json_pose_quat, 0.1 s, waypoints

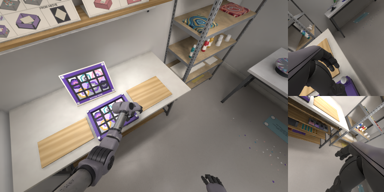R 214 -319 182, 0 -16 -99, 98 18 -3, 96, tips 15 -12 123, 26 105 124, 5 106 125, -16 106 122, -40 102 103. L 594 151 85, 1 -1 -100, -71 71 -1, 43, tips 14 -19 125, 23 -77 126, 5 -77 125, -11 -41 63, -27 -38 57. Base. Camera 228 14 956, 52 11 -85, 21 -98 0
{"right": {"position": [0.214, -0.319, 0.182], "rotation": [0.052, 0.637, 0.767, -0.062], "gripper": 0.096, "thumb": [0.015, -0.012, 0.123], "index": [0.026, 0.105, 0.124], "middle": [0.005, 0.106, 0.125], "ring": [-0.016, 0.106, 0.122], "little": [-0.040, 0.102, 0.103]}, "left": {"position": [0.594, 0.151, 0.085], "rotation": [0.002, -0.384, 0.923, -0.004], "gripper": 0.043, "thumb": [0.014, -0.019, 0.125], "index": [0.023, -0.077, 0.126], "middle": [0.005, -0.077, 0.125], "ring": [-0.011, -0.041, 0.063], "little": [-0.027, -0.038, 0.057]}, "base": [0.000, 0.000, 0.000]}

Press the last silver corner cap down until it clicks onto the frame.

{"right": {"position": [0.213, -0.319, 0.182], "rotation": [0.048, 0.638, 0.766, -0.059]}, "left": {"position": [0.527, 0.178, 0.105], "rotation": [0.012, -0.432, 0.902, 0.006], "gripper": 0.052, "thumb": [0.015, -0.013, 0.125], "index": [0.024, -0.080, 0.126], "middle": [0.005, -0.080, 0.125], "ring": [-0.012, -0.040, 0.066], "little": [-0.027, -0.038, 0.059]}, "base": [0.000, 0.000, 0.001]}
